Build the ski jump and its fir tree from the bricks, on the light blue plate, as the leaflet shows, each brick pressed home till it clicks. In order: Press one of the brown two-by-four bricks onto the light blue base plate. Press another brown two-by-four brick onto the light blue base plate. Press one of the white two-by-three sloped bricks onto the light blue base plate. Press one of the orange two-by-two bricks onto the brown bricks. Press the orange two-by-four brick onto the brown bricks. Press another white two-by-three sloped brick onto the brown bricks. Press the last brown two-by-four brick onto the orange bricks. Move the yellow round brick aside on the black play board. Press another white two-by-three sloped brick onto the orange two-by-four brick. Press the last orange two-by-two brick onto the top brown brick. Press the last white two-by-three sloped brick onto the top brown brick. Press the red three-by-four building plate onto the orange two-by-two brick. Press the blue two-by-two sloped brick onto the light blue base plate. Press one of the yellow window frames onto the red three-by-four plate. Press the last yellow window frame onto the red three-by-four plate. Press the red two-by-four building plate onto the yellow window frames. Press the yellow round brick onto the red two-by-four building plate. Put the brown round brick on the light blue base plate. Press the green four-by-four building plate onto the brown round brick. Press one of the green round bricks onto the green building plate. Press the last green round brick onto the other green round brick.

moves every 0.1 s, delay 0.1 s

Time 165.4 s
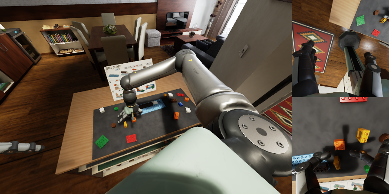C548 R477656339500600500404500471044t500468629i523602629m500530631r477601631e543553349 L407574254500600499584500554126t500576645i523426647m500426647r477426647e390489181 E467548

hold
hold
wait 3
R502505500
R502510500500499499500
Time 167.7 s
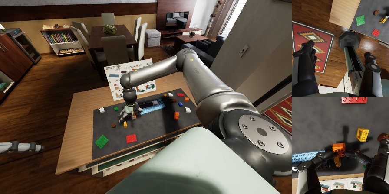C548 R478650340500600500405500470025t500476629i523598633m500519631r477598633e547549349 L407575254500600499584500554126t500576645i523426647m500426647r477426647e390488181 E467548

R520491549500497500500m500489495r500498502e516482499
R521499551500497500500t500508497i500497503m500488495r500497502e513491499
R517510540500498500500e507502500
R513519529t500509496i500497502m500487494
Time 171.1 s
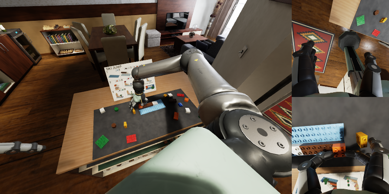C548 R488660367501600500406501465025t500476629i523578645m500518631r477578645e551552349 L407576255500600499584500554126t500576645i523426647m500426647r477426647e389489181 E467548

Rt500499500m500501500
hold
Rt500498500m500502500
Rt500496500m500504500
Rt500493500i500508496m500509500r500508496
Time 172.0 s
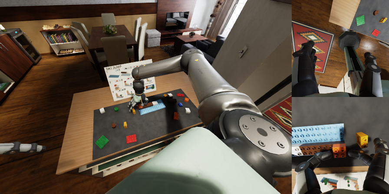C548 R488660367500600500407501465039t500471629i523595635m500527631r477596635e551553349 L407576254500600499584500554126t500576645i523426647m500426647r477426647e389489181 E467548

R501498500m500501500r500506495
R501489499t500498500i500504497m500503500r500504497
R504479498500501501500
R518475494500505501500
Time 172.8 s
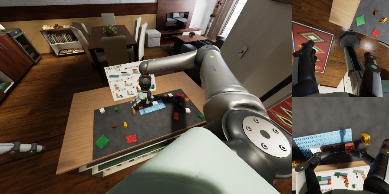C548 R505649362499600501402500479043t500469629i523603629m500530631r477603629e574547345 L407576254500600499584500554126t500576645i523426647m500426647r477426647e390489181 E467548

R557499482499516499500e553502479
R556502482500515499500
R556506482500515500500
R557507482500515500500
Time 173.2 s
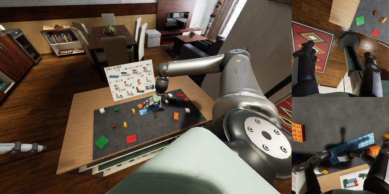C548 R529650354500600500400500502043t500469629i523603629m500530631r477603629e598550332 L407576255500600499584500554126t500576645i523426647m500426647r477426647e389489181 E467548

R555508482500515500500
R552511483499514500500
R544512486500512500500
R531513490500508499500e519508476
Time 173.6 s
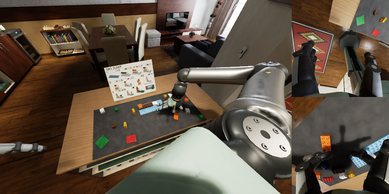C548 R554655347499600500403499525043t500469629i523603629m500530631r477602629e615554316 L407576255500600500584500554126t500576645i523426647m500426647r477426647e388489182 E467548

R521513493500506499500
R510508496
hold
hold
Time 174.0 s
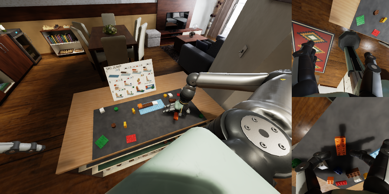C548 R560657345500600500405500531043t500469629i523603629m500530631r477602629e618555311 L407575255500600499584501554126t500576645i523426647m500426647r477426647e389489181 E467548

hold
R500499499
hold
R499499499
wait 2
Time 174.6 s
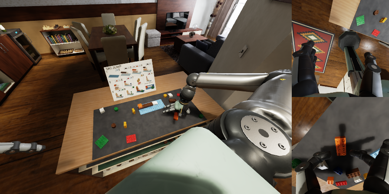C548 R560657345500600500405500530043t500469629i523603629m500530631r477602629e618555312 L407575255500600499584501554126t500576645i523426647m500426647r477426647e389489181 E467548

hold
R500504501
R500509504
R500514504
R499516502t500503500m500498500
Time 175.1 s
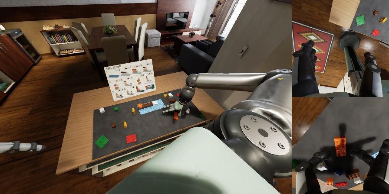C548 R560661346500600500405500530043t500469629i523603629m500530631r477602629e616555314 L407575255500600499584501554126t500576645i523426647m500426647r477426647e389489181 E467548

R500514500t500507500m500495500
R500508499t500510501m500491500
R500503498t500511501m500489500
Rt500509500m500489500
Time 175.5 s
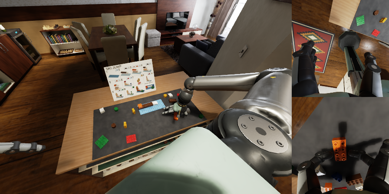C548 R560666346500600500405500530027t500477629i523603629m500522631r477602629e615555315 L407575255500600499584501554126t500576645i523426647m500426647r477426647e389489181 E467548

R499499499t500507500m500495500
Rt500498498i500499501m500494497r500499501
Ri500498502m500494496r500498502
R499499499500499500500i500497502
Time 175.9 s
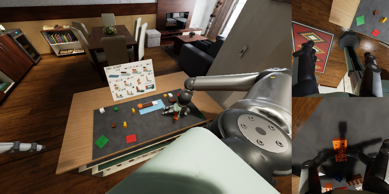C548 R560666347500600500405500530025t500478630i523602629m500520631r477602630e615555316 L407575255500600499584501554126t500576645i523426647m500426647r477426647e389489182 E467548

R497490500500496500500t500503498m500494498r500498502
R493482502500492500500i500498501
R485480505500483500500t500506498i500497503m500495499r500498501
R476482509501474500500i500497503m500493498r500498501
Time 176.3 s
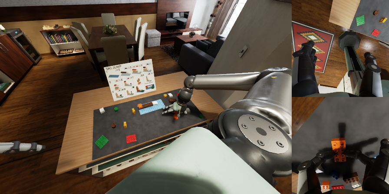C548 R558661347500600500402500521025t500476629i523599632m500519630r477600632e614555317 L407575255500600499584501554126t500576645i523426647m500426647r477426647e389489181 E467548

R470485511501468500500t500506498i500495504m500492497r500498501e479493525
R468489512500466499500t500506497i500498501m500490495r500496503e475491528
R467491513500465499500t500507497i500499501m500489495r500496503e472492527
R467492512501464500500t500508497i500498502m500488495r500496503e472494525
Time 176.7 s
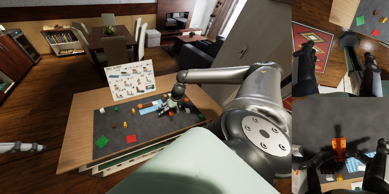C548 R545656353500600500404500473025t500477629i523595635m500519631r477596634e604552328 L407576255500600499584501554126t500576645i523426647m500426647r477426647e389489181 E467548

R468492512501464500500t500508496m500487494r500496503e471493523
R469494512501465500500t500509496i500500499e470493521
R467495513501464500500m500486493r500497502
R467496513501464500500t500510495i500502498m500485492
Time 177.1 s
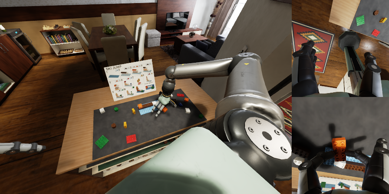C548 R529652360500600500438500422025t500477629i523593637m500519631r477592638e591548337 L407575255500600499584501554126t500576645i523426647m500426647r477426647e389489181 E467548

R467496513500465500500
R467498513501464500500i500503498m500483491r500498501
R468499512501464500500e466495514
R468500512501465500500t500512494m500482490r500498502e463493513
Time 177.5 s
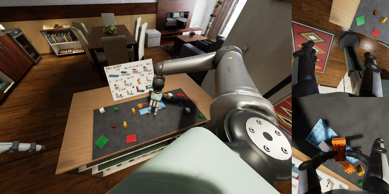C548 R516652365500600500480500402025t500477629i523592638m500519631r477590639e577546343 L407575255500600499584501554126t500576645i523426647m500426647r477426647e390488181 E467548

R470502511501467500500
R474504510501471501500t500513493i500499500m500480489r500497502
R481508507500479501500m500480488r500499501
R488510504500487500500
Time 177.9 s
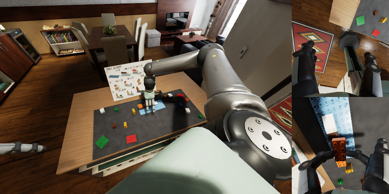C548 R503655371500600500529500404025t500477629i523592637m500519631r477587641e564547347 L407576255500600499584500554126t500576645i523426647m500426647r477426647e389489181 E467548

R496507501501494500500t500514492i500495503m500478487r500499500
R500502500t500515492i500493504r500501499
Ri500493504m500477486r500501499
R500499499500500500500t500516491i500494503m500476485r500498501
